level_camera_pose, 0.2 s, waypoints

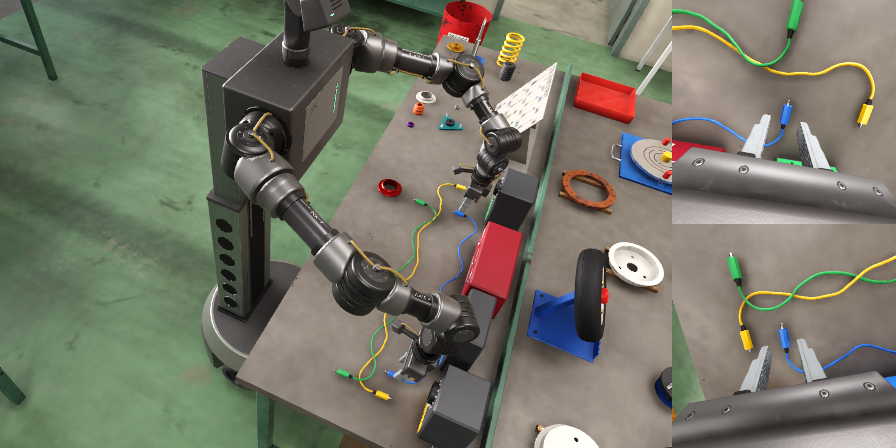R 297 1195 575, -22 97 10, 38 -1 93, 37. L 565 1195 1176, -11 99 3, 43 2 90, 38. Base. Camera 1255, 8 75 66, 99 -11 0
R574799394478597510538499593037 L641799544489599503543502590038 B500500500

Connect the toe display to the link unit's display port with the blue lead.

R574800394476597511540500592037 L641800544489599505540500592038
